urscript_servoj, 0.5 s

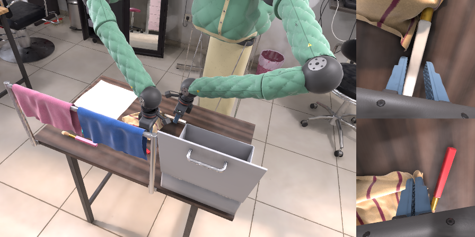R joints 83 14 -114 88 83 -64 -29, 743 88 807, 0 0 -100, 96 28 0, 2. L joints 82 40 -124 120 57 -49 19, 554 103 778, 6 -20 -98, -96 -28 0, 27. Torso joints 780. Camera 1330 587 1653, -62 -38 -69, -60 80 10
servoj([1.4442, 0.2434, -1.9967, 1.5330, 1.4439, -1.1124, -0.5083]) # right
rq_move(251) # right
servoj([1.4297, 0.7015, -2.1672, 2.0970, 0.9944, -0.8561, 0.3257]) # left
rq_move(193) # left
set_torso([0.780])

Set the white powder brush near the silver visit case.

servoj([1.4449, 0.2416, -1.9970, 1.5340, 1.4433, -1.1136, -0.5050]) # right
rq_move(255) # right
servoj([1.4380, 0.6454, -2.1664, 2.0761, 1.0152, -0.8894, 0.3535]) # left
